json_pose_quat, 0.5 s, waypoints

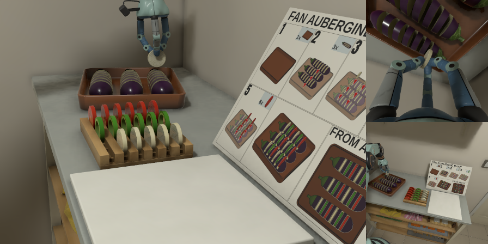R 639 254 108, 7 -10 -99, 20 98 -8, 4, tips 0 -14 147, 7 5 145, -6 5 146. Base. Camera 246 -970 346, 34 88 -33, 93 -36 2
{"arm": {"position": [0.639, 0.254, 0.108], "rotation": [0.039, 0.100, 0.993, -0.047], "gripper": 0.004, "thumb": [0.000, -0.014, 0.147], "index": [0.007, 0.005, 0.145], "middle": [-0.006, 0.005, 0.146]}, "base": [0.000, 0.000, 0.000]}

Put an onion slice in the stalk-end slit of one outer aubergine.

{"arm": {"position": [0.640, 0.254, 0.078], "rotation": [0.039, 0.098, 0.993, -0.046], "gripper": 0.000, "thumb": [0.000, -0.004, 0.142], "index": [-0.001, -0.001, 0.140], "middle": [0.003, -0.002, 0.140]}}
